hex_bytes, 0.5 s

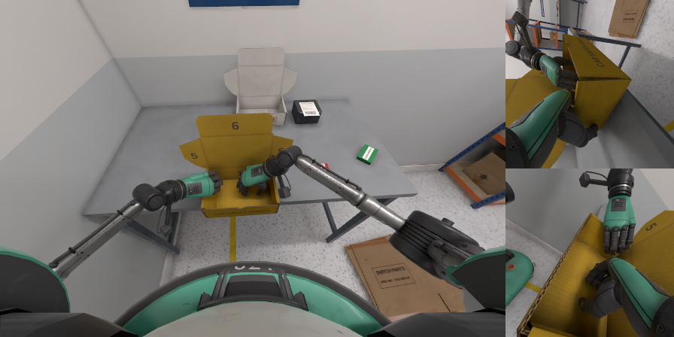R -2 549 305, 0 100 3, -100 -1 3, 32, tips 17 23 124, 21 71 125, 4 70 125, -12 70 122, -27 72 109. L -162 528 324, -5 74 68, -100 0 -8, 23, tips 16 -34 122, 21 -72 125, 5 -71 125, -12 -68 122, -27 -70 109. Base. Head 0 52. Camera 1417, 0 80 60, 100 0 0

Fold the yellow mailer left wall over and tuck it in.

800800800800800800A4E7DA80F8028008008008008008008008008008008008007F97FA7F4800800800F638117447C57FF88C7E18008557F0800829800801827800800800800800800
